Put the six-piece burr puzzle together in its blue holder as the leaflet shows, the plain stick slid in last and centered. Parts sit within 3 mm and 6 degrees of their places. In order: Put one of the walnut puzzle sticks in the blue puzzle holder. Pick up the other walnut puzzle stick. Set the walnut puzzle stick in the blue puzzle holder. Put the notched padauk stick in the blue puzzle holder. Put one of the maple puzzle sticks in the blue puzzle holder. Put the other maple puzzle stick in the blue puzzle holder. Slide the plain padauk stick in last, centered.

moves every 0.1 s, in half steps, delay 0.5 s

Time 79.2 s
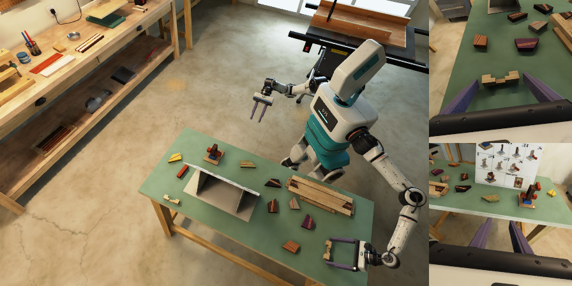C553 R578799524464559427410500544046e656803603 L659834329433568531542500591118e737756368

hold
hold
hold
hold
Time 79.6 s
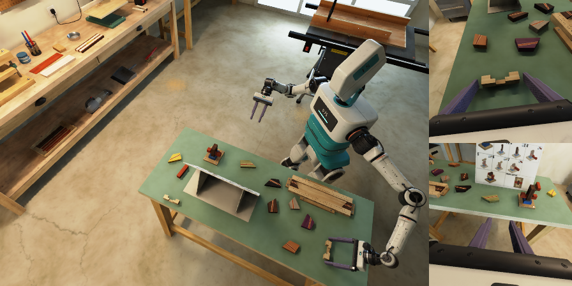C553 R578799524464559427410500544046e656803603 L659834329433568531542500591118e737756368

hold
L500500500500500500490
hold
hold
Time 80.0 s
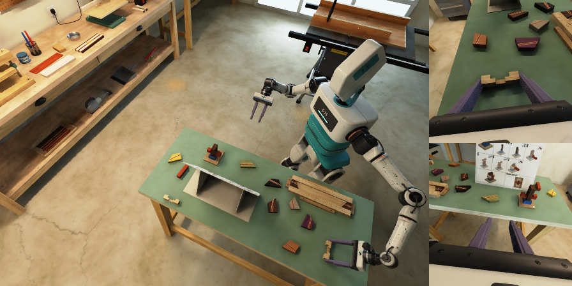C553 R578799524464559427410500544046e656803603 L659834329434568531542499591095e737756368

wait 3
L496476502e514504508
L490452506500498502500
L478438514500496502500
L460436527502494502500
L439440539502490502500
L425446549500486502500
L417450555500484504500
L415454555502484504500e502490500
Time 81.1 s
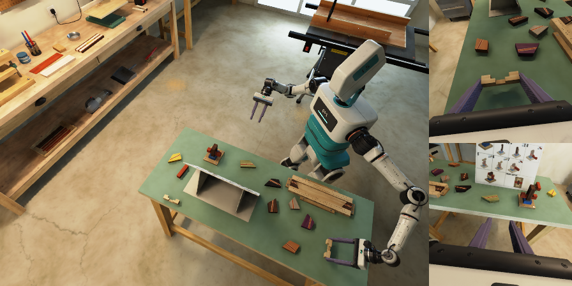C553 R578799524464559427410500544046e655803603 L656826331433568529540500592095e742755370

L415456555502486504500e492494494
L415454555502486504500
L415454557502484504500
L417456557502484504500
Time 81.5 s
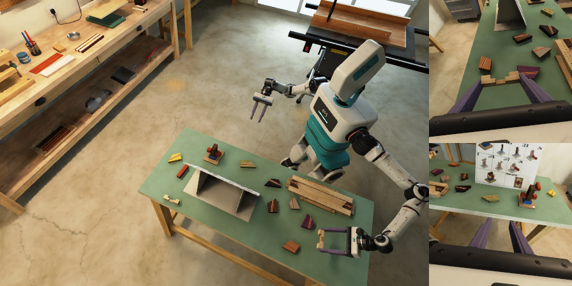C553 R578799524464559427410500544046e655803603 L641814341430567523531500595095e746752372

L417454555502484504500
L417456555502484502500
L421458553500484502500
L427460547500486504500
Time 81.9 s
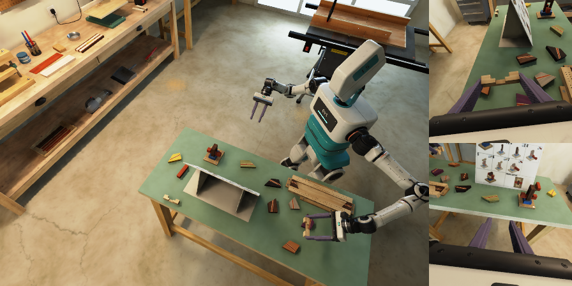C553 R578799524464559427410500544046e655803603 L622804353426565515520500598095e742749369

L439466539502488504500
L450474531502490502500
L472486518
hold
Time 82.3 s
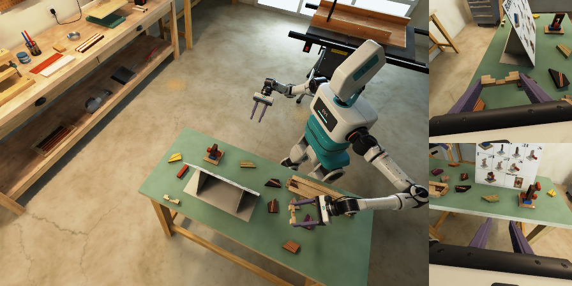C553 R578799524464559427410500544046e655803603 L604794365424564506508500600095e731746364

L502500498500500502500
hold
hold
L500500500
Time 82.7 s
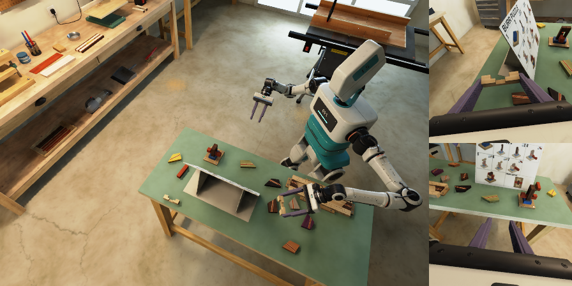C553 R578799524464559427410500544046e655803603 L593789372422563501501499600095e720746361

hold
B496500497
B484500487
B468501474
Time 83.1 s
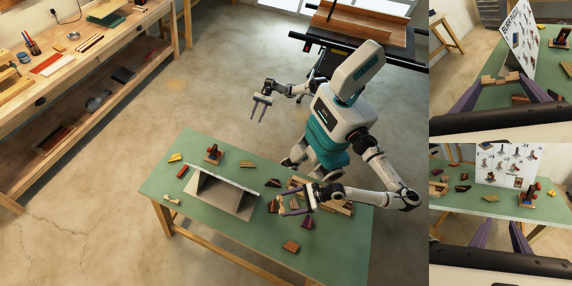C553 R578799524464559427410500544046e655803603 L593789372422562501501499600095e721746361

L504496504 B455501463
B449502458
R502500502 B450502459
B458501466
B472501477
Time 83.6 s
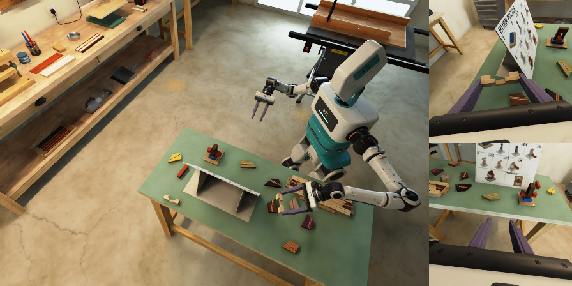C553 R585799530462559429412500547046e666803606 L595789378422563505505499600095e722746362

R496502498 B489501489
L496504496 B502500491
B510500481
L498500502 B514499466
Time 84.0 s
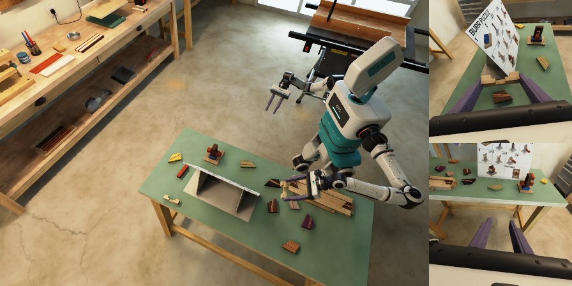C553 R612799548453559434418500558046e700803614 L603788396423562514517500599095e726746364

B518499452
R500500502 L498500502 B521499441
L498500502 B523499434
R500500502 L498500502 B525498430
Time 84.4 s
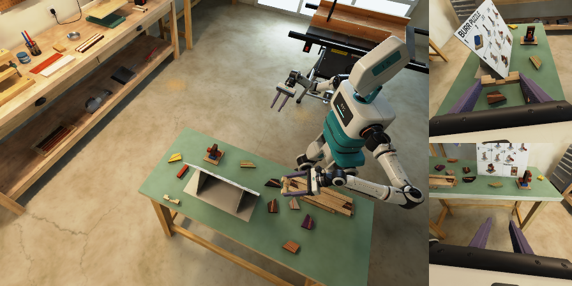C553 R615799552450559436421500561046e707803615 L599789401424562517522499598095e722746364

B526498428
B525498429
B523498434
B521499442
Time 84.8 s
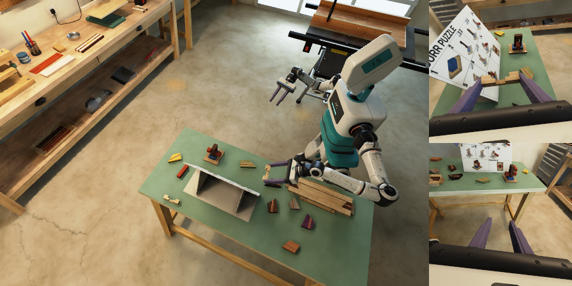C553 R616799572440559445432500574046e717803617 L575789425428563530538499593095e689746368

B517499453
B513500465
R500500498 L502498498 B507500479
L502498496
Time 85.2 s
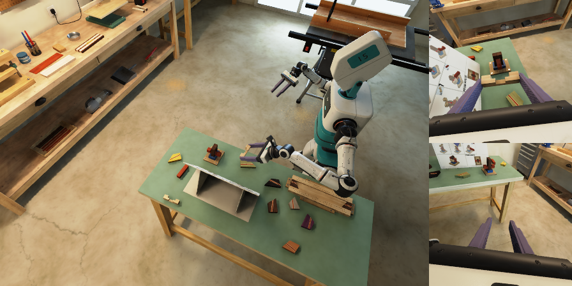C553 R623799595430559459450500586046e731803618 L550789461436563545557499582095e650746381

R500498496 L502498494
hold
R498500500
hold
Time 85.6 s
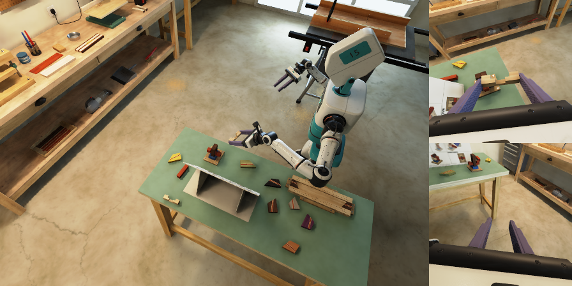C553 R628799607426559467460500592046e738803617 L541789482441563551566500575095e630746391

hold
hold
L456516491494488500500
L414532483488476498500
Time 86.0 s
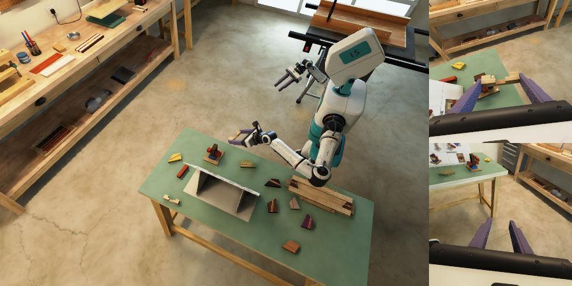C553 R628799606426559467460500591046e738803617 L541789481441562552566499575095e631746390

L400542484486472498500
L404542481488472500500
L428548483490478502500
L454550489494484502500
L478532494
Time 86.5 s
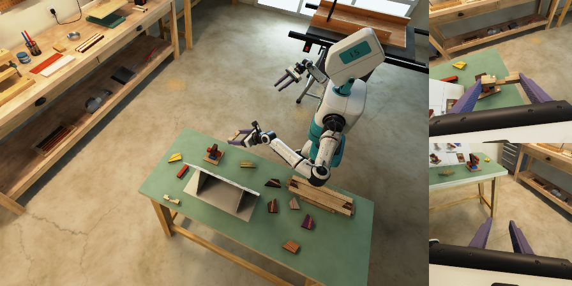C553 R628799606426559468460500592046e738803617 L535791480439564546561501579095e625747394

L494510498
hold
hold
L500508500
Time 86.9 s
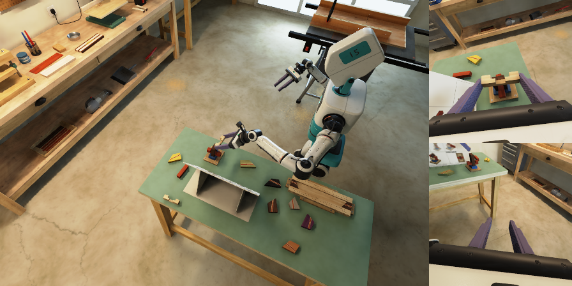C553 R628799606426559468460500592046e737803617 L517801476433568529546508588095e614749403

L500516500498498498500
L502516502
L502512502
L500506498
